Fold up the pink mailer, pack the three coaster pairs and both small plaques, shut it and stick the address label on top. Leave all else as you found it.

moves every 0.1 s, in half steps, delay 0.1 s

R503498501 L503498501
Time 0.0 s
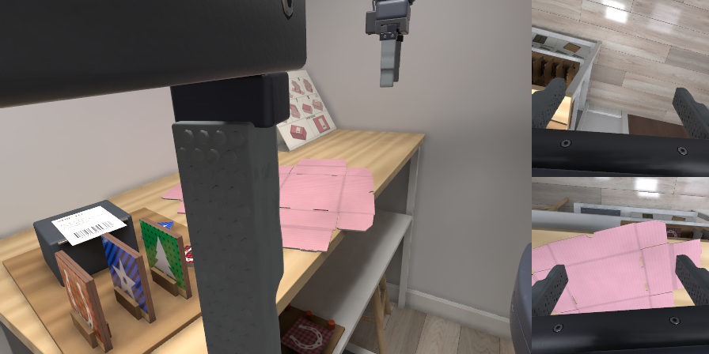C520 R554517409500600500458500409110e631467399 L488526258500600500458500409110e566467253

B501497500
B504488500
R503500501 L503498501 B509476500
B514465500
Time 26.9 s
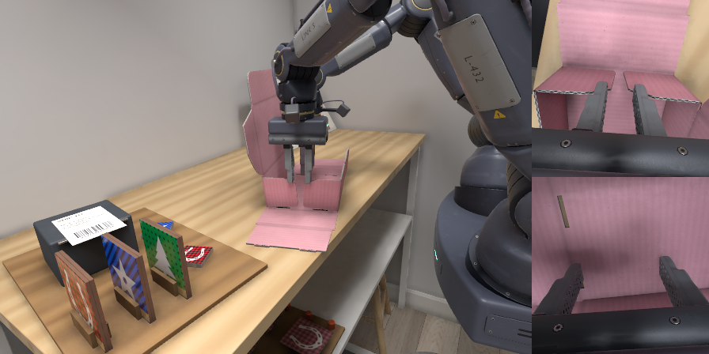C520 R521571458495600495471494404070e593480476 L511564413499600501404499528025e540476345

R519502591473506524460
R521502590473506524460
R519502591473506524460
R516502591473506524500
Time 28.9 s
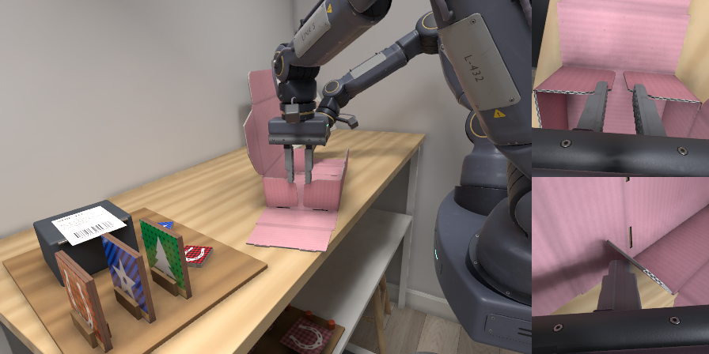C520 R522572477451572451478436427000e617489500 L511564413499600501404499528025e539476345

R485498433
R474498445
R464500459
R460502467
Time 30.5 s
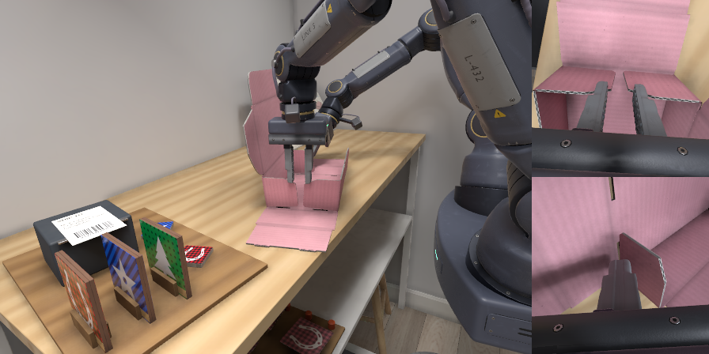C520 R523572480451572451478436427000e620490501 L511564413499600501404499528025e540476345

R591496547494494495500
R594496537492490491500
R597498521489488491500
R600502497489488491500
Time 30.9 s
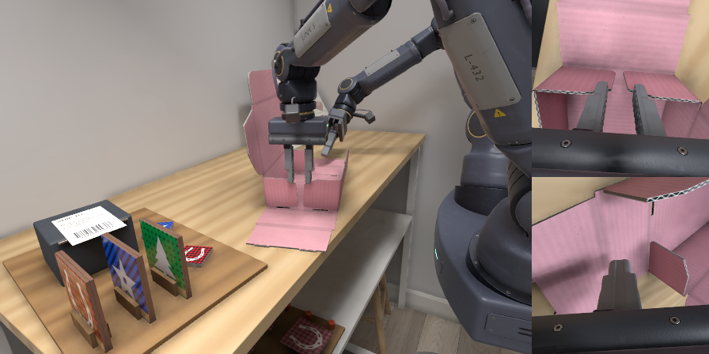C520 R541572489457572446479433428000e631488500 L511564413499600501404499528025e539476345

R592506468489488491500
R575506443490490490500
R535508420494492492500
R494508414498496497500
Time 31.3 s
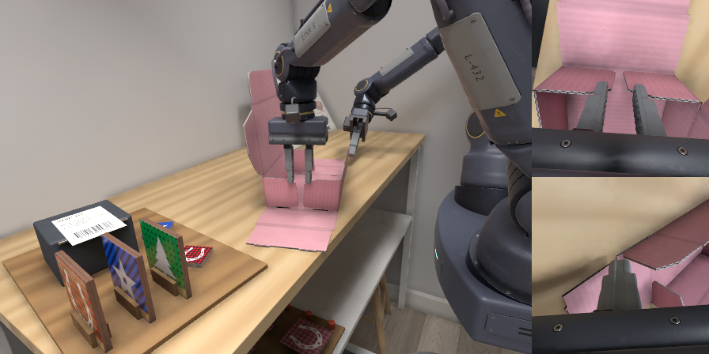C520 R559573482465570438480430432000e636484495 L511564413499600501404499528025e539476345

R462502456
R446496503
R434494521
R434494507
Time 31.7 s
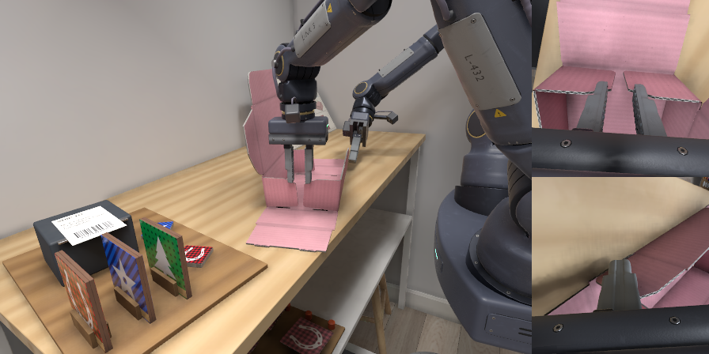C520 R551573476467570437480429432000e630487499 L511564413499600501404499528025e539476345

R432494486
R437494468
R448496453
R463498446
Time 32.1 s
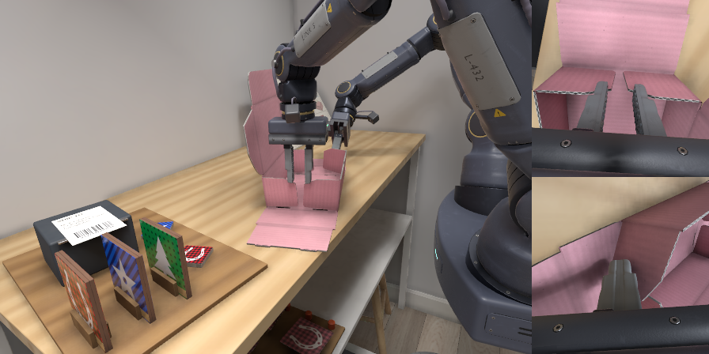C520 R537572472467570437480429432000e621489501 L511564413499600501404499528025e539476345

R480498443
R494498441
R506500445
R515502448
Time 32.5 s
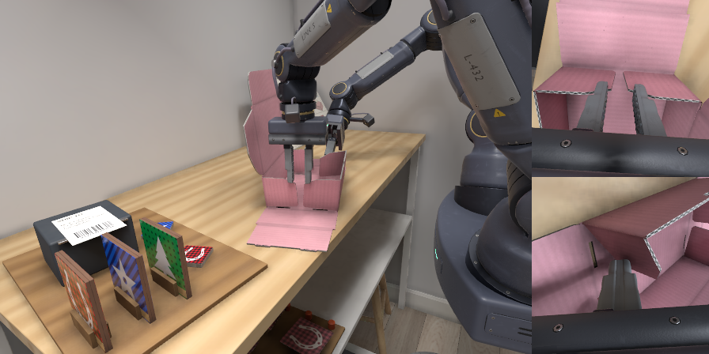C520 R534572461467570437480429432000e619488499 L511564413499600501404499528025e539476345

R521502456e514494495
R523500467
R518500483
R505498497
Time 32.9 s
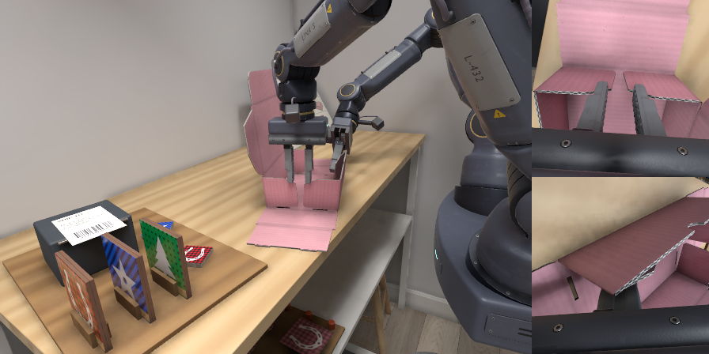C520 R538573453467570437480429432000e621486498 L511564413499600501404499528025e540476345

R485498525
R469496553
R476496570
R497498570
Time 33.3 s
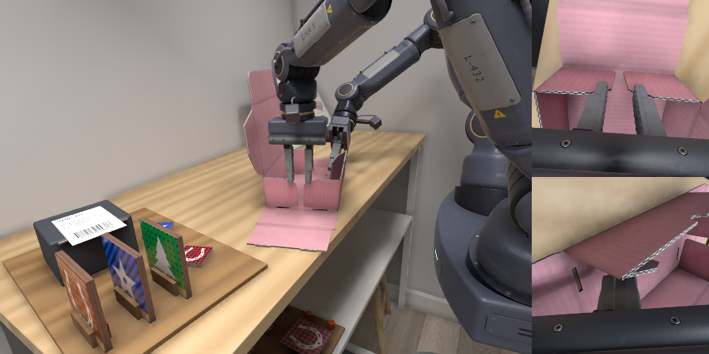C520 R534572460467570437480429432000e619489500 L511564413499600501404499528025e540476345

R523500569
R535500558
R527500535
R511500512
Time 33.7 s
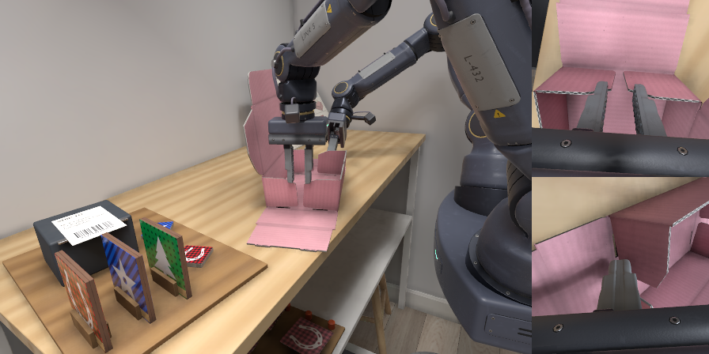C520 R538572473466570437480429432000e624490501 L511564413499600501404499528025e540476345

hold
hold
hold
hold
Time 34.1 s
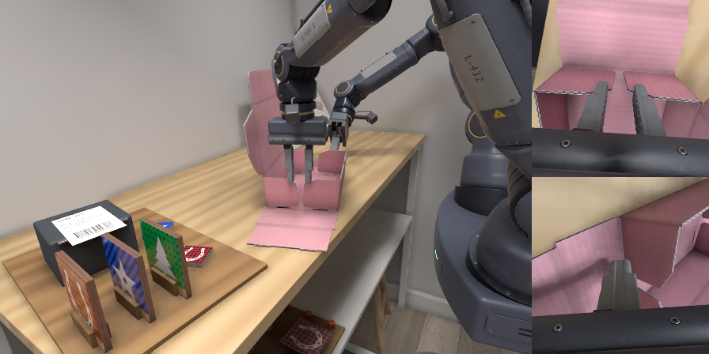C520 R539573474467570437480429432000e624490501 L511564413499600501404499528025e540476345

R498498497
hold
hold
hold
R501498536520496491500
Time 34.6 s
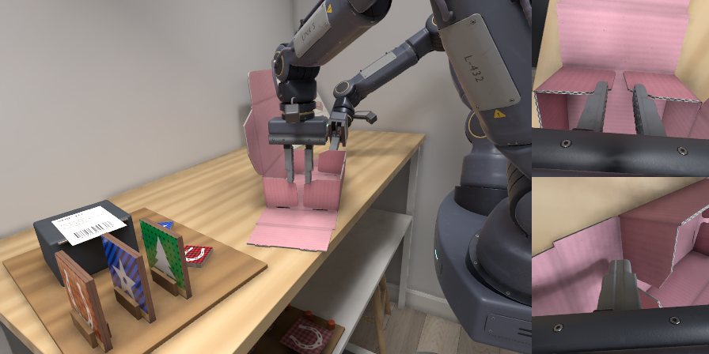C520 R539572474467570437480429432000e624490501 L511564413499600501404499528025e540476345

R499496573542490483500
R499494593551486479500
R500496595551488479500
R504502597553488478500
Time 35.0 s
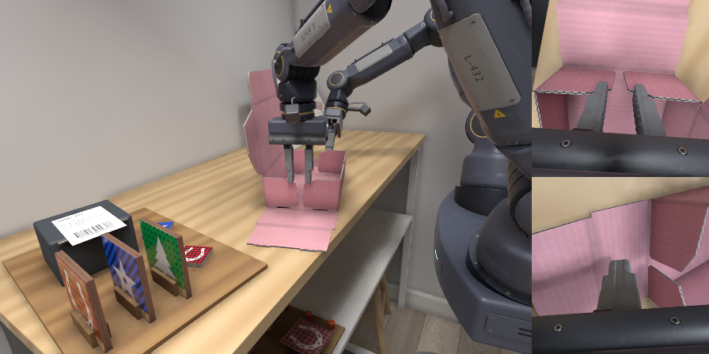C520 R538572488479587456479452415000e618486496 L511564413499600501404499528025e539476345

R509508594553488478500
R511526580553488475500
R510538564550488478500
R505528535533492487500
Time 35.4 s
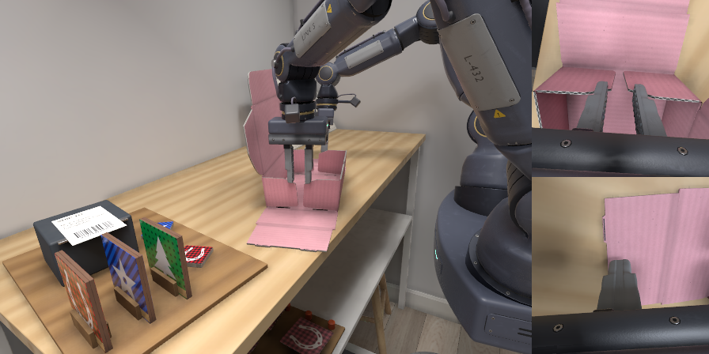C520 R539576506496599490482489402000e610485493 L511564413499600501404499528025e540476345

R504512512514496495500
hold
hold
R496506501
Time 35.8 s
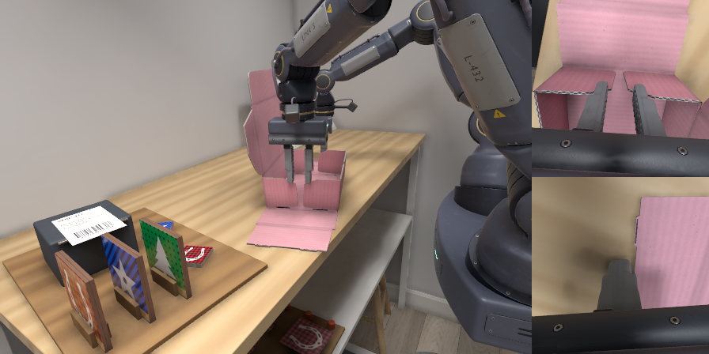C520 R540578509500600500485500401000e608485493 L511564413499600501404499528025e540476345

R493512500500498500500
R494510495
R496504488
R499500488
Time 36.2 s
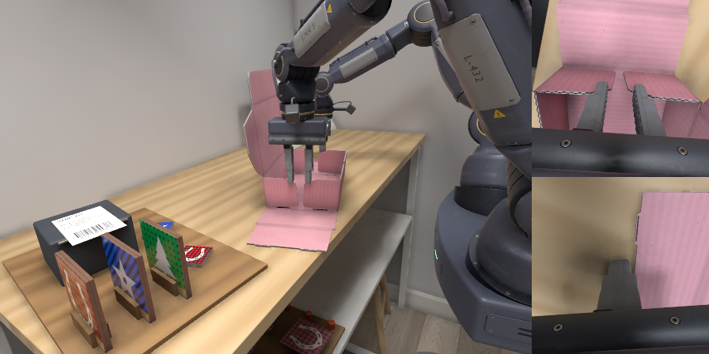C520 R539580509500600500486500401000e607486493 L511564413499600501404499528025e540476345

hold
R499498496
hold
R499498496502500503500
R499496496507500524500
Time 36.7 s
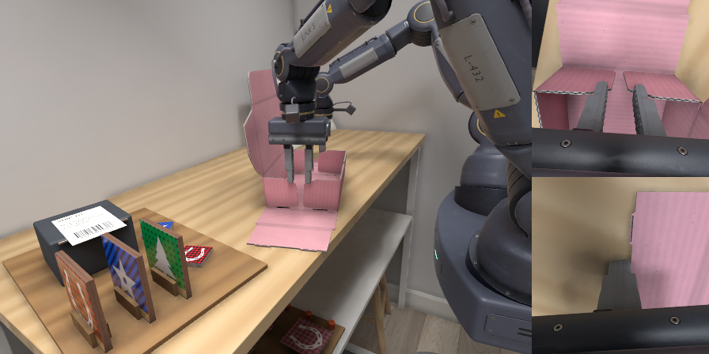C520 R539580508499600501486501401000e607485493 L511564413499600501404499528025e540476345

R498494494513500547500
R498494494516500559500
R500494493510506556500
R503494491481534542500e554492501
